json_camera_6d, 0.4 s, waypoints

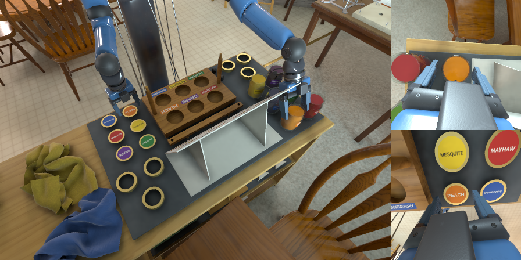R -284 -97 881, 4 55 84, -79 53 -31, 78. L 374 -71 782, 24 86 46, -91 36 -20, 84. Base. Camera 723, -4 -54 -84
{"right": {"position": [-0.284, -0.097, 0.881], "rotation": [0.610, 0.650, -0.452, -0.791, 0.526, -0.311], "gripper": 0.078}, "left": {"position": [0.374, -0.071, 0.782], "rotation": [0.336, 0.367, -0.868, -0.910, 0.364, -0.198], "gripper": 0.084}, "base": [0.000, 0.000, 0.000]}

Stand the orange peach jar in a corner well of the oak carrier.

{"right": {"position": [-0.285, -0.097, 0.881], "rotation": [0.610, 0.650, -0.452, -0.791, 0.526, -0.311], "gripper": 0.078}, "left": {"position": [0.376, -0.060, 0.792], "rotation": [0.336, 0.366, -0.868, -0.910, 0.365, -0.198], "gripper": 0.084}, "base": [0.000, 0.000, 0.000]}
